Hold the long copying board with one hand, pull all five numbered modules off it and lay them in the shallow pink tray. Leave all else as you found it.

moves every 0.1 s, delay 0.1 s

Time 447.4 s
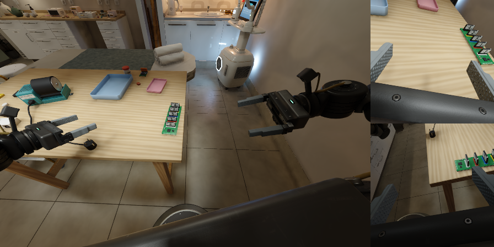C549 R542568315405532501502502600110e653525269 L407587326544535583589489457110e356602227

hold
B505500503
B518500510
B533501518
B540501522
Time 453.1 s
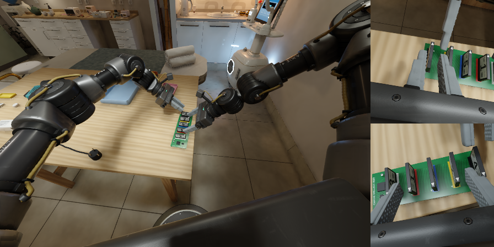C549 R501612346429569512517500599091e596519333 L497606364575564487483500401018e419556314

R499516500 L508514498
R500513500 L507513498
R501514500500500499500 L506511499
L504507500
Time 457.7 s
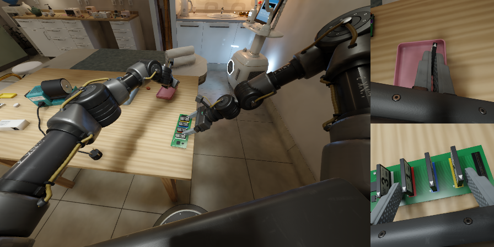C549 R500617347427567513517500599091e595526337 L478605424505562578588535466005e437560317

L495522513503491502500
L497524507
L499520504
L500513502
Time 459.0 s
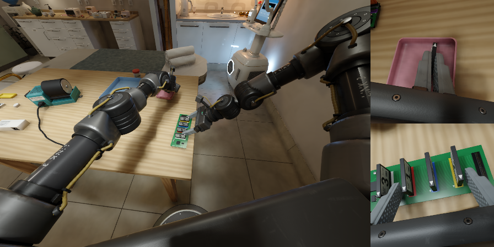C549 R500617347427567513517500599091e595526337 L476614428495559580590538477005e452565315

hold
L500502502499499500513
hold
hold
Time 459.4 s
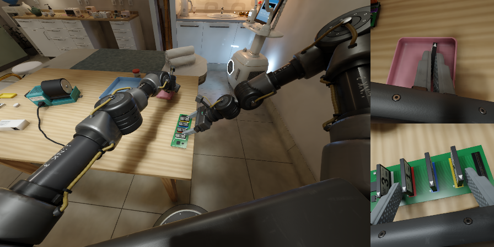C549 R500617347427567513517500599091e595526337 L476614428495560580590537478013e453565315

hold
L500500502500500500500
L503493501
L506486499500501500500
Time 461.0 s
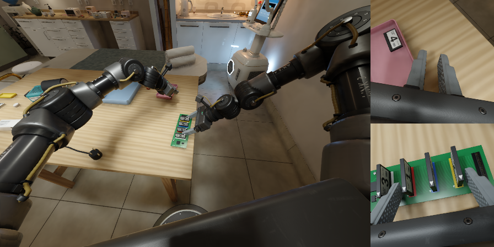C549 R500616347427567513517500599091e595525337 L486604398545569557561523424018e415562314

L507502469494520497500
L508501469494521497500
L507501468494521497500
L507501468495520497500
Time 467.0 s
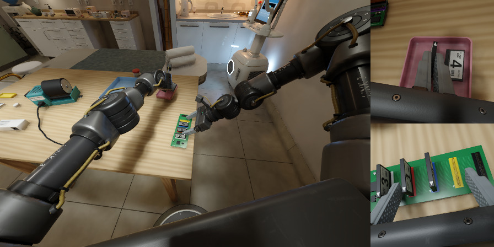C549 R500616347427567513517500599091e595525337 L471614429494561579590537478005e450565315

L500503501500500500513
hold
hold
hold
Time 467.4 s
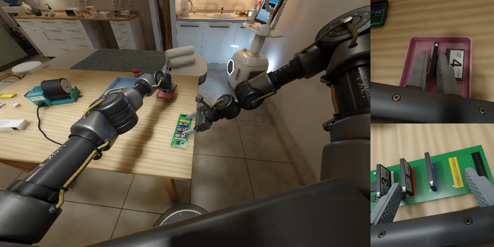C549 R500616347427567513517500599091e595525337 L471614428494560579590538478018e449565315

hold
L503498502
L506492501
L508483498499501500500
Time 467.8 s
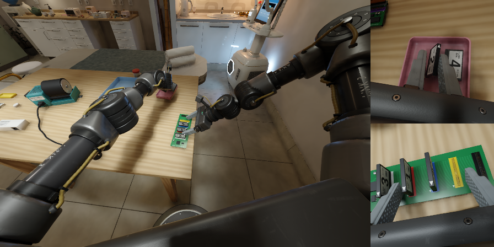C549 R500616347427567513517500599091e595525337 L472613428494560579590538478018e449565315

L509476495499502500500
L509480487497508499500
L509490477496514498500
L507498471495517497500
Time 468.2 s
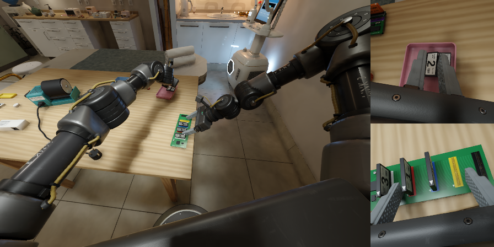C549 R499616347427567513517500599091e595526337 L475605424500562578588536471018e443561317

L507501468495519497500
L508503468495519497500
L509503469494519497500e469509495
L509503469494519497500e472509494
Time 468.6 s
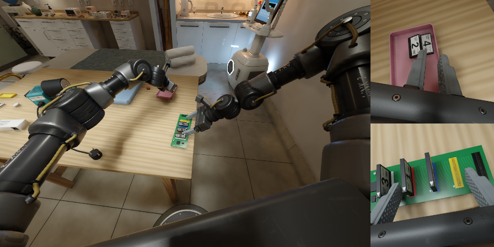C549 R500616347427567513517500599091e595526337 L479604410522566572579531447018e423563316

L509503468495519497500
L508503467495519497500
L508502467494519497500
L508502467494519498500
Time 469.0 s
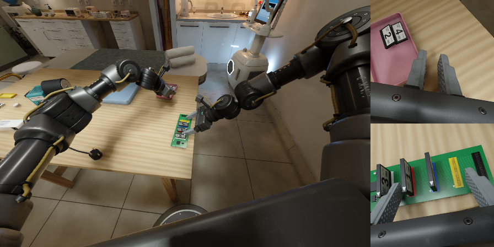C549 R500617347427567513517500599091e595526337 L483604397541569559564524427018e412566313

L509502467494519497500
L508502467494520497500
L508502467494520497500
L507501467495519497500
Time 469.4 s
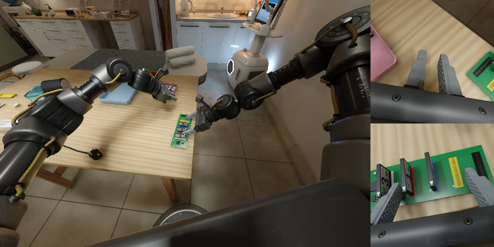C549 R500617347427567513517500599091e595526337 L486604383557571541543517411018e406566311

L507501466495519497500
L507501465495519497500
L507501466494519497500
L507501466494520497500
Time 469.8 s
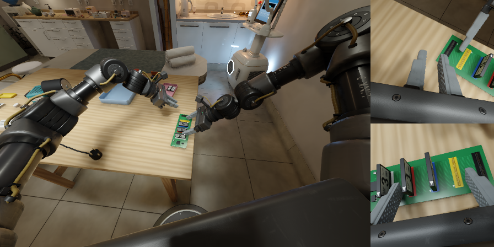C549 R500617347427567513517500599091e595526337 L489603368568570521519510402018e403567310

L506501466494520497500
L507503466495519497500e499494501
L508505467495518497500
L510513475496513498500
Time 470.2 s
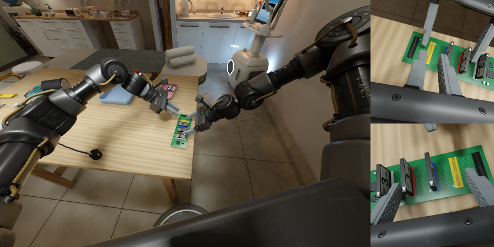C549 R500616347427567513517500599091e595526337 L492604354573568498494504400018e402566309

L513521485497508499500
L513524494
L511522499
L506515500
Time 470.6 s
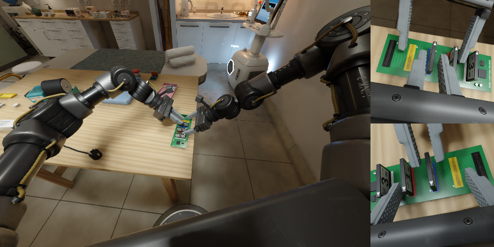C549 R499616347427567513517500599091e595526337 L497611348573567488484501401018e405569310

L503507501
hold
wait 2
L500501502500500500482
hold
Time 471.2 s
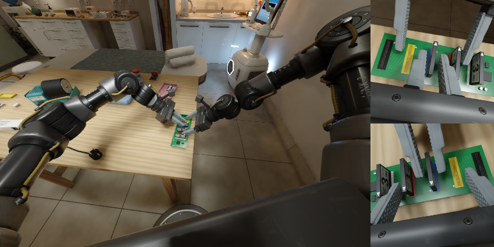C549 R500616347427567513517500599091e595526337 L498613347573567488484501401018e406571310

hold
hold
L500500502
L500497502
L499493502
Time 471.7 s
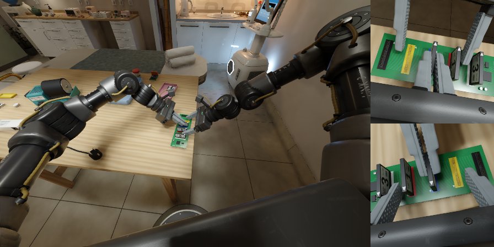C549 R500616347427567513517500599091e595526337 L498613347573567488484501401005e406571310

L499488503
L497480505
L493470510501497499500
L489475517501493501500
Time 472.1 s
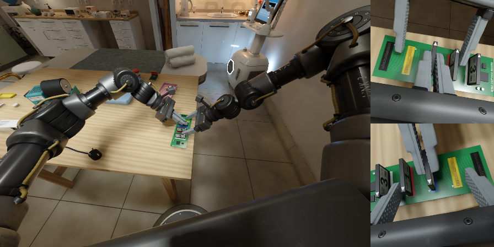C549 R500616347427567513517500599091e595525337 L498609347573567488483501401005e406568310

L488487528502487502500
L488498537504483502500
L488503542505480503500
L488503542505480503500
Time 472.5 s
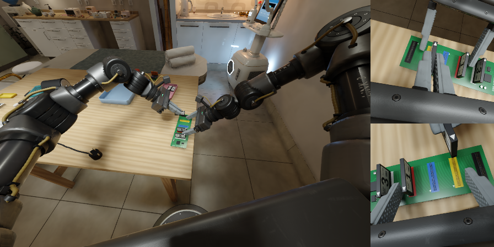C549 R499616347427567513517500599091e595526337 L493603357572569502499504400005e403564310

L488503541505480503500
L488503541505480503500
L488503542505480503500
L487503542505480503500
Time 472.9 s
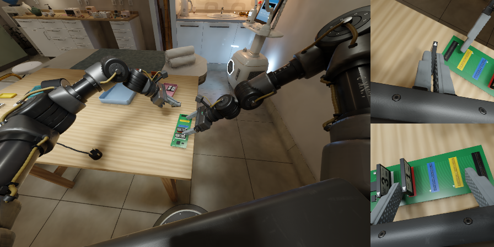C549 R500616347427567513517500599091e595526337 L488603373565571526526511404005e403564310

L487503541505480503500
L487503540505480503500
L487503540505480503500
L486504540505480504500
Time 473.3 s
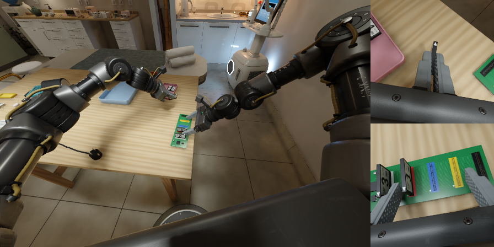C549 R500616347427567513517500599091e595526337 L482604389552571547551518416005e406563311

L486503540505479504500
L486503540505479503500
L486503539505480503500
L485503539505480503500
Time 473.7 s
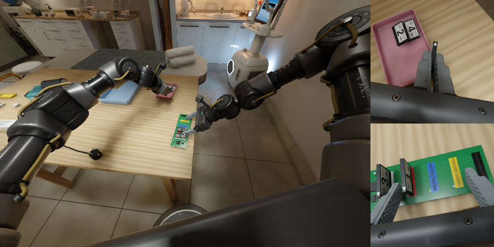C549 R500616347427567513517500599091e595526337 L476604404534569564571526434005e413562314

L486503539505480504500
L486503539505480504500
L486503539505480503500
L487507535504482503500
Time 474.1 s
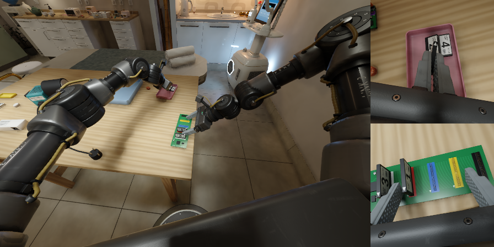C549 R500616347427567513517500599091e595526337 L470605419511566574584533458005e427560316

L490515527504486503500
L494522516503491502500e548510494
L497525508e528514495
L498522504500498501500e511515497
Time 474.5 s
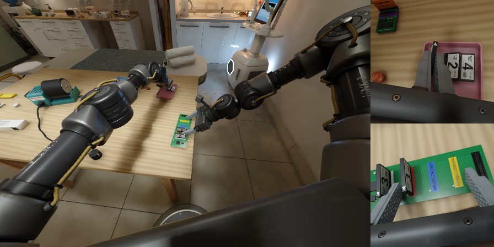C549 R499616347427567513517500599091e595526337 L466609429495562578590537477005e448560316

L499513502e503508499
hold
hold
hold
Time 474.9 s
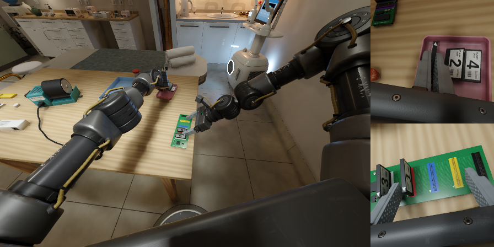C549 R500617347427567513517500599091e595526337 L465614430493562578590538478005e452564315

L500503502500500500513
hold
hold
hold
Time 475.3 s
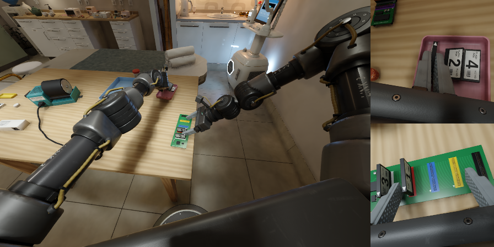C549 R500617347427567513517500599091e595526337 L465615430493562578590538479009e451565315

L501502502
L503498501
L507492500e490499502
L508483498499501500500e482497503
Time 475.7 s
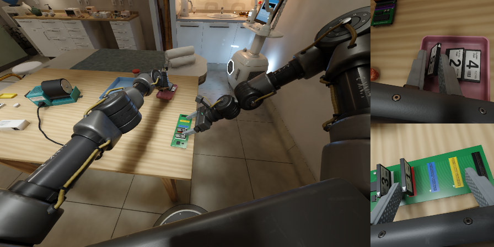C549 R500617347427567513517500599091e595526337 L466614430493562578590538478018e451564315

L508476495499503499500e476492503
L509479486498508498500
L510490474496514498500
L509499466495518498500
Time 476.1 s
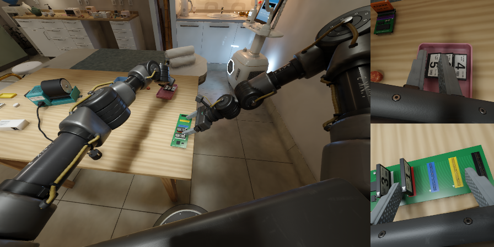C549 R499616347427567513517500599091e595525337 L470605426497563578589537474018e440562317

L509502464494519497500
L510502464494519497500
L511503464494519497500
L511503463495519497500
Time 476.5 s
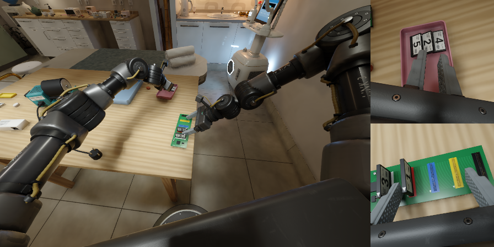C549 R500616347427567513517500599091e596525337 L474604412518567572581532450018e421565315

L510503463494519497500
L510503463494519497500
L510503463494520497500
L511502463494520497500
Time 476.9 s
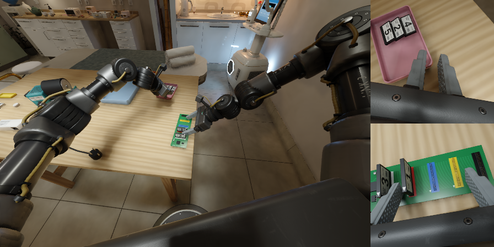C549 R500616347427567513517500599091e595525337 L478604396538570560566525429018e410568312

L510502462494519497500
L510502462494519497500
L509502462494520497500
L509501461494520497500
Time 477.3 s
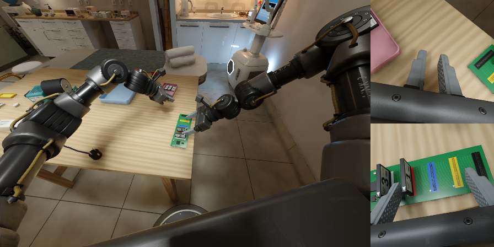C549 R500616347427567513517500599091e595525337 L482604380554572544546518413018e403570309

L509501461495519497500
L509501461495519497500
L508501462494519497500e492493498
L508501462494520497500e491488498
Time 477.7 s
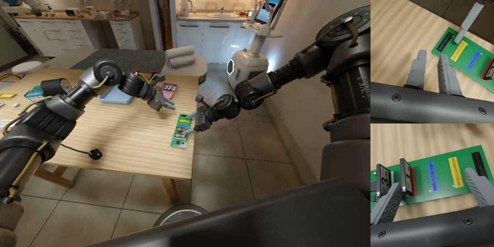C549 R500616347427567513517500599091e595525337 L486603364566572523522511403018e399571308

L508500461494519497500e492486499
L509503461494519497500e496493499
L510505463495518497500
L511514472496514498500
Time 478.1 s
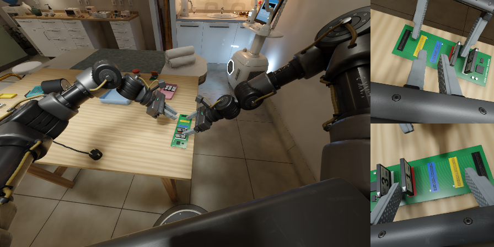C549 R500617347427567513517500599091e595526337 L490603348571570501497504400018e396567307

L513521484497508499500
L513524494
L511522499
L507514501
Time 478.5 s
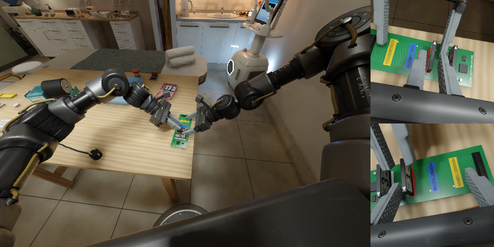C549 R500617347427567513517500599091e595526337 L495610339572569488484501401018e399571307

L503507501
hold
hold
hold
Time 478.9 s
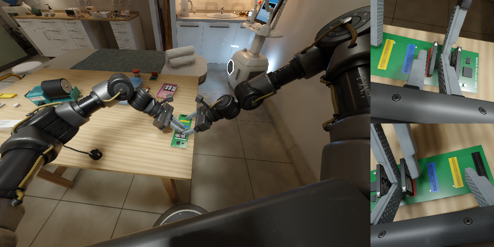C549 R500617347427567513517500599091e595526337 L496613339572568488484501401018e400573307

L500501502500500500482
hold
hold
hold
L500500502
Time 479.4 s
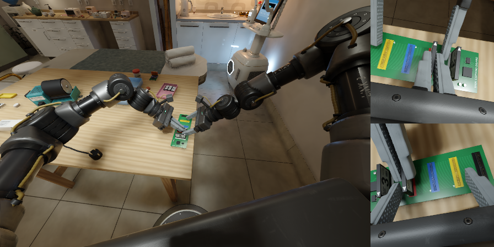C549 R500617347427567513517500599091e595526337 L496613339572568488484501401005e400573307

L500497502
L500493502
L499488503
L498481505
L494471509501497499500
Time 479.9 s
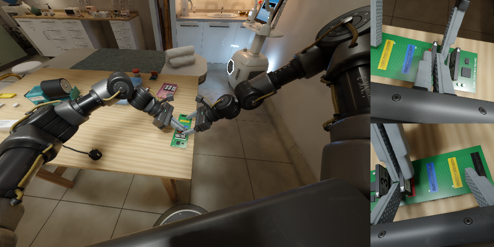C549 R500617347427567513517500599091e595525337 L496611338571569488483500401005e400572307

L490476515501493501500
L491487526503487502500
L492498534503483502500
L492503538504480503500
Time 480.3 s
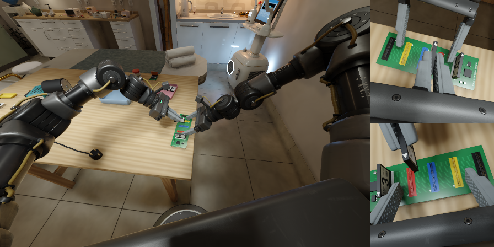C549 R500617347427567513517500599091e595526337 L493603346571570499496503400005e398566308

L492503538505480503500
L492503537505480503500
L491503537505480503500
L491503537505480503500
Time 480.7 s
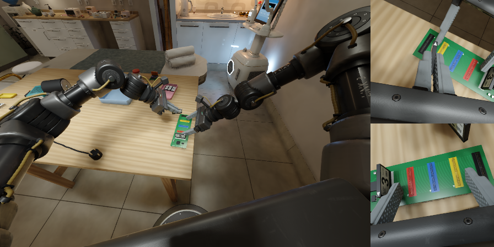C549 R500617347427567513517500599091e595526337 L490603360565572523523510403005e398566308

L491503537505480503500
L491503537505480503500
L491503537505480503500
L491503536505480504500
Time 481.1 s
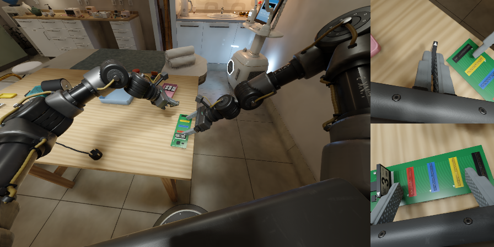C549 R500617347427567513517500599091e595526337 L486604375553572544548517414005e400566309

L490503536505480504500
L490503536505480503500
L489504536505480503500
L490503535504481503500
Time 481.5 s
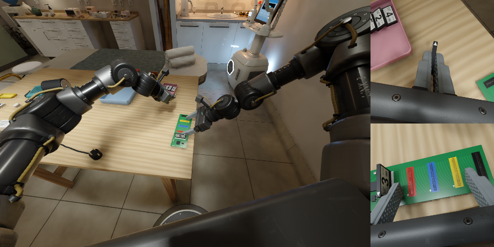C549 R500617347427567513517500599091e595526337 L481604388535571561569525432005e406564311

L490503535504480504500
L490503534505480504500
L489503534505480504500
L489504534505481503500
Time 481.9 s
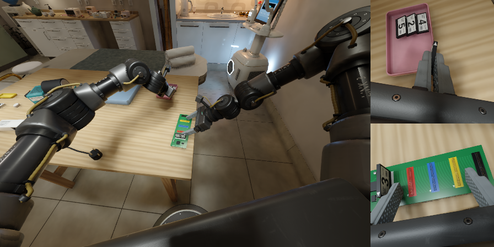C549 R499617347427567513517500599091e595526337 L477605402513568572583532455005e416562314

L490507531505482503500
L493516523504486503500
L495522515502491502500
L498525508
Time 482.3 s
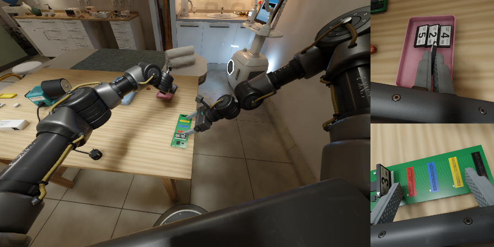C549 R499617347427567513517500599091e595526337 L473608412494564577590537476005e428562316

L499521504
L500513502500500500500
hold
hold
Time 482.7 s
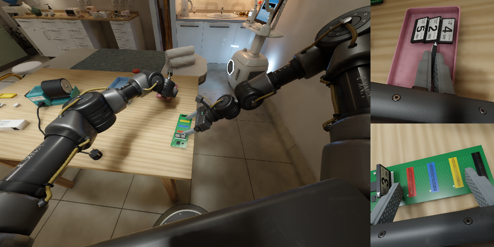C549 R500617347427567513517500599091e595526337 L473614413492563577590538478005e431566316

L501502501500500500513
hold
hold
hold
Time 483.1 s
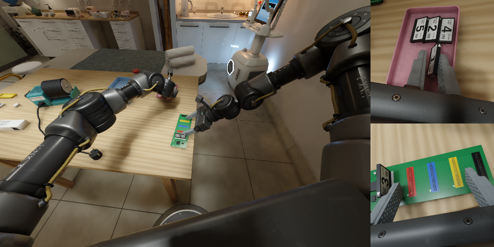C549 R500617347427567513517500599091e595526337 L473614413492563577590538478018e431566316

hold
L502497502
L504490501
L506481496499503499500
L507475489498506499500
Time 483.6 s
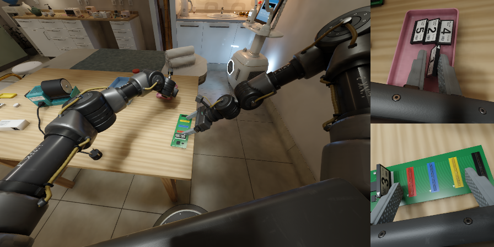C549 R500617347427567513517500599091e595526337 L474612413492563577590538478018e431565316

L507480481497511498500
L507492473495516498500
L506500468495519498500
L506502466494520497500e464510492
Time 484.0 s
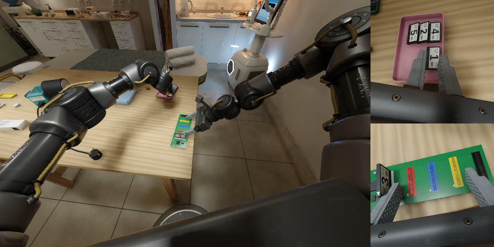C549 R499617347427567513517500599091e595526337 L477604405505566575587535464018e423562316

L507503465494520497500e467508492
L508503465494520497500e471506492
L507502465494520497500e474504492
L507501464494520497500e474504491
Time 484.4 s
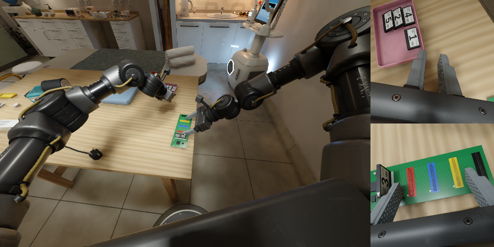C549 R500616347427567513517500599091e595525337 L480604390526570567575529440018e409564312

L507502464494520497500e477506491
L507502464494521497500
L507502464494521497500
L506502463494520497500
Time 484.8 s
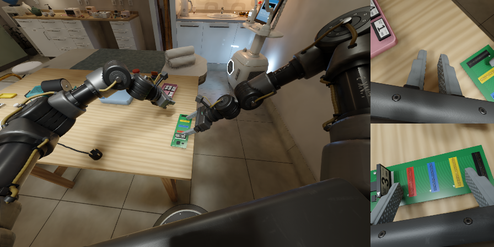C549 R500617347427567513517500599091e595526337 L483604375546572551556521420018e400566309

L506502463494520497500
L506501463494520497500
L506501463495520497500
L505501462495521497500
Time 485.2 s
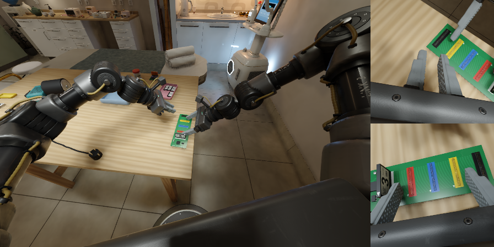C549 R500617347427567513517500599091e595526337 L486604360560573532533513406018e395568306

L505501463494521497500
L505500463494521497500
L505502463494520497500
L506504463494519497500
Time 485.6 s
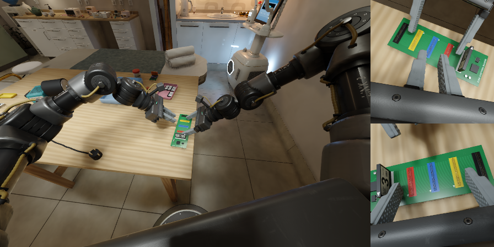C549 R500617347427567513517500599091e595526337 L488603344569572508506506400018e392568304

L509512471495515498500
L512520482497510499500
L513525491498505499500
L511523497
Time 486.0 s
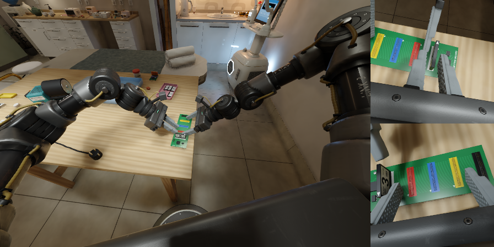C549 R500617347427567513517500599091e595526337 L492607332571570490485501401018e394572305

L507516500
hold
hold
hold
